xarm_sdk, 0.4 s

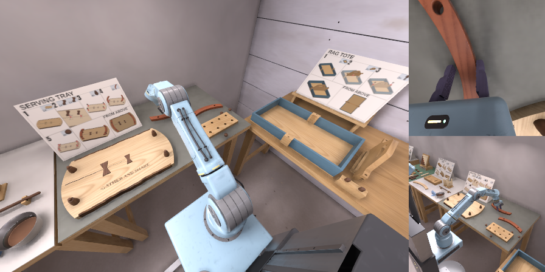R 723 -101 23, -3 -36 -93, -100 2 2, 41. Base. Camera 4 139 616, 54 -39 -75, -58 -81 0
arm.set_servo_cartesian([722.8, -101.1, 23.3, 178.6, -20.9, -90.7])
arm.set_gripper_position(489)
base.move(0.0, 0.0, 0.0)

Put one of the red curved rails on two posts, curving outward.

arm.set_servo_cartesian([724.1, -101.3, 20.3, 178.7, -20.9, -90.7])
base.move(0.0, 0.2, 0.0)
